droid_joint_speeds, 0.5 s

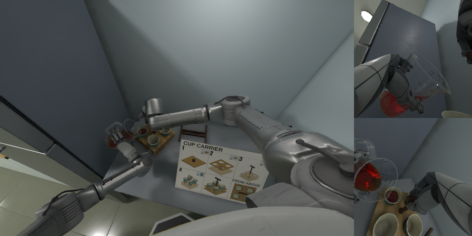R joints 57 30 -78 94 25 -65 77, 677 -15 197, 0 1 -100, 98 19 0, 8, tips 16 35 135, 24 54 134, 6 63 137, -11 66 132. L joints 30 18 -71 75 108 95 -38, 663 137 159, 97 8 -22, -14 -55 -82, 104, tips 9 10 133, 25 -113 133, 6 -111 136, -11 -111 131. Torso joints 929. Base. Head -17 49. Camera 133 -23 824, 63 -19 -75, -29 -96 0

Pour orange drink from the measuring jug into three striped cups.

[-0.02, -0.28, 0.12, -0.22, -0.08, -0.62, 0.62, 1.00, 0.001, 0.008, -0.004, 0.000, -0.005, -0.002, 0.001, -0.005, -0.003, 0.001, -0.001, -0.002, -0.04, 0.00, -0.01, 0.02, -0.04, 0.05, -0.03, 0.13, 0.000, 0.000, 0.000, 0.000, 0.000, 0.000, 0.000, 0.000, 0.000, 0.000, 0.000, 0.000, 0.000, 0.000, 0.000, 0.000, 0.00, 0.00]
